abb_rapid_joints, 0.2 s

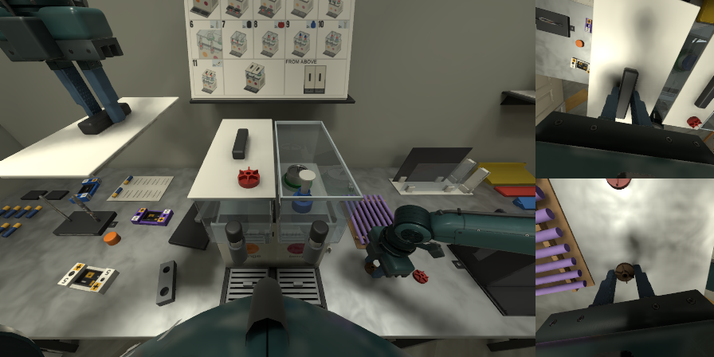R joints 90 70 -123 123 70 -63 148, 328 -300 10, 0 0 -100, -100 0 0, 32. L joints 135 51 -101 98 -58 110 -130, 395 256 423, 0 -1 -100, 0 -100 1, 21. Torso joints 385. Base. Head 0 41. Camera 113 0 532, 75 0 -66, 0 -100 0
T_ROB_R: MoveAbsJ [89.7,69.6,-122.7,123.2,70.3,-63.2,148.2], vmax, fine, tool0;
T_ROB_R: g_MoveTo 31.7;
T_ROB_L: MoveAbsJ [134.8,51.3,-100.6,97.5,-57.9,109.8,-130.3], vmax, fine, tool0;
T_ROB_L: g_MoveTo 21.4;
Set_torso [384.8];
Set_base [0.0,0.0,0.0];
Set_head [-0.1,41.3];

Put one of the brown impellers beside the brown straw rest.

T_ROB_R: g_MoveTo 47.7;
T_ROB_L: MoveAbsJ [134.9,51.2,-100.6,97.5,-57.9,109.9,-130.3], vmax, fine, tool0;
T_ROB_L: g_MoveTo 0.3;
Set_base [0.0,-0.1,0.0];
Set_head [0.0,41.3];
